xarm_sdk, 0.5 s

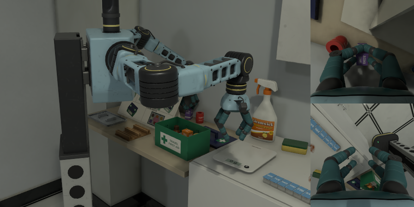R 375 -370 252, 0 0 -100, -99 17 0, 29, tips 19 -23 131, 19 23 131, -19 23 131, -19 -23 131. L 497 417 71, 0 0 -100, -78 63 0, 0, tips 19 7 126, 19 -3 123, -19 -20 130, -19 20 130. Base. Camera -83 -1276 669, 22 93 -31, 97 -23 0
right.set_servo_cartesian([375.3, -370.1, 252.3, -180.0, -0.3, -99.7])
right.set_gripper_position(221)
right.move_thumb(18.6, -22.6, 130.9)
right.move_index(18.6, 22.6, 130.7)
right.move_middle(-18.6, 22.8, 131.1)
right.move_ring(-18.6, -22.6, 130.8)
left.set_servo_cartesian([497.1, 417.5, 71.0, -179.9, 0.0, -129.1])
left.set_gripper_position(0)
left.move_thumb(18.6, 7.4, 125.8)
left.move_index(18.6, -2.5, 123.5)
left.move_middle(-18.6, -20.5, 130.0)
left.move_ring(-18.6, 20.3, 130.1)
base.move(0.0, 0.0, 0.0)

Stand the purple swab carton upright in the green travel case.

right.set_servo_cartesian([375.1, -370.0, 252.4, -180.0, -0.3, -99.7])
right.set_gripper_position(223)
right.move_index(18.6, 22.5, 130.6)
right.move_middle(-18.6, 22.9, 131.1)
right.move_ring(-18.6, -23.0, 130.7)
left.set_servo_cartesian([494.5, 418.2, 88.8, -179.9, -0.1, -152.5])
left.set_gripper_position(188)
left.move_thumb(18.6, 20.4, 130.8)
left.move_index(18.6, -20.5, 130.5)
left.move_middle(-18.6, -18.3, 132.0)
left.move_ring(-18.6, 18.5, 131.6)
base.move(-0.2, 0.1, 0.0)
